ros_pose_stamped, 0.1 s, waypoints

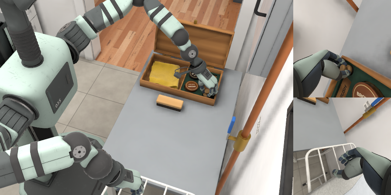R 459 -233 174, -18 -10 -98, 86 47 -21, 30, tips 13 18 105, 17 61 106, 3 61 105, -11 61 102. L 598 310 41, 10 9 -99, -93 35 -6, 14, tips 13 -24 105, 17 -49 105, 3 -51 106, -10 -45 102. Base. Camera 632 -554 1049, -20 59 -78, 94 34 1
right_pose: {position: {x: 0.4588, y: -0.2329, z: 0.1740}, orientation: {x: -0.509, y: -0.854, z: 0.089, w: 0.054}}
right_gripper: {position: 0.0304}
right_thumb: {thumb_x: 0.0128, thumb_y: 0.0177, thumb_z: 0.1045}
right_index: {index_x: 0.0175, index_y: 0.0607, index_z: 0.1056}
right_middle: {middle_x: 0.0034, middle_y: 0.0606, middle_z: 0.1054}
right_ring: {ring_x: -0.0106, ring_y: 0.0610, ring_z: 0.1022}
left_pose: {position: {x: 0.5981, y: 0.3102, z: 0.0406}, orientation: {x: -0.570, y: 0.819, z: 0.009, w: 0.067}}
left_gripper: {position: 0.0135}
left_thumb: {thumb_x: 0.0126, thumb_y: -0.0239, thumb_z: 0.1045}
left_index: {index_x: 0.0174, index_y: -0.0490, index_z: 0.1052}
left_middle: {middle_x: 0.0032, middle_y: -0.0509, middle_z: 0.1055}
left_ring: {ring_x: -0.0101, ring_y: -0.0452, ring_z: 0.1020}
base: {forward: 0.0000, left: 0.0000, turn_left: 0.000}

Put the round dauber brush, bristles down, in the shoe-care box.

right_pose: {position: {x: 0.4591, y: -0.2335, z: 0.1737}, orientation: {x: -0.510, y: -0.854, z: 0.086, w: 0.052}}
right_gripper: {position: 0.0308}
right_thumb: {thumb_x: 0.0128, thumb_y: 0.0174, thumb_z: 0.1049}
right_index: {index_x: 0.0177, index_y: 0.0615, index_z: 0.1051}
right_middle: {middle_x: 0.0034, middle_y: 0.0606, middle_z: 0.1053}
right_ring: {ring_x: -0.0107, ring_y: 0.0601, ring_z: 0.1017}
left_pose: {position: {x: 0.5981, y: 0.3101, z: 0.0411}, orientation: {x: -0.570, y: 0.819, z: 0.009, w: 0.067}}
left_gripper: {position: 0.0300}
left_thumb: {thumb_x: 0.0125, thumb_y: -0.0144, thumb_z: 0.1045}
left_index: {index_x: 0.0175, index_y: -0.0600, index_z: 0.1052}
left_middle: {middle_x: 0.0033, middle_y: -0.0602, middle_z: 0.1055}
left_ring: {ring_x: -0.0101, ring_y: -0.0559, ring_z: 0.1020}
base: {forward: 0.0001, left: -0.0002, turn_left: 0.000}
